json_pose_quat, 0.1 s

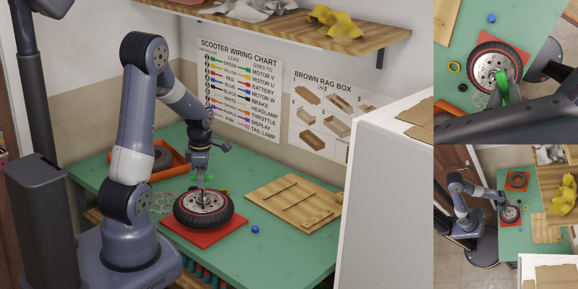R 390 79 180, 0 0 -100, -73 -68 0, 15. Base. Camera -595 -1011 1060, 62 64 -45, 72 -70 -1
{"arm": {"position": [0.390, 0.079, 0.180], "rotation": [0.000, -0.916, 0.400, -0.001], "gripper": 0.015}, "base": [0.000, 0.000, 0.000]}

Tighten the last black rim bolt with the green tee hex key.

{"arm": {"position": [0.392, 0.080, 0.178], "rotation": [0.004, -0.787, 0.617, 0.000], "gripper": 0.000}}
